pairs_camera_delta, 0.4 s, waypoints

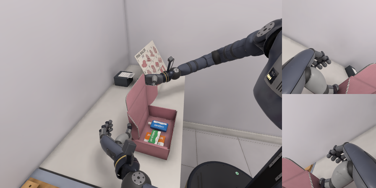R 12 -38 713, -48 62 -62, -87 -25 42, 56, tips 15 12 124, 22 83 125, 4 83 125, -13 83 122, -28 85 109. L -80 114 501, 17 -44 88, 98 6 -16, 57, tips 15 -11 124, 21 -83 125, 4 -83 125, -13 -83 122, -28 -85 109. Base. Camera 543, -4 -83 -56

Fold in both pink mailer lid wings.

R: position x=-7 y=+13 z=-18 rotation rx=-0.4 ry=-10.0 rz=-7.1 grip=+2 thumb thumb_x=+1 thumb_y=-2 thumb_z=+0 middle middle_x=+0 middle_y=+0 middle_z=+0 ring ring_x=+0 ring_y=+0 ring_z=+0 little little_x=+0 little_y=+0 little_z=+0 | L: position x=+8 y=-14 z=+18 rotation rx=+0.3 ry=+10.3 rz=+6.9 grip=+1 thumb thumb_x=+0 thumb_y=+1 thumb_z=+1 index index_x=-1 index_y=+0 index_z=+0 middle middle_x=+0 middle_y=+0 middle_z=+0 ring ring_x=+0 ring_y=+0 ring_z=+0 little little_x=+0 little_y=+0 little_z=+0 | base forward=+0 left=+0 turn_left=+0.0
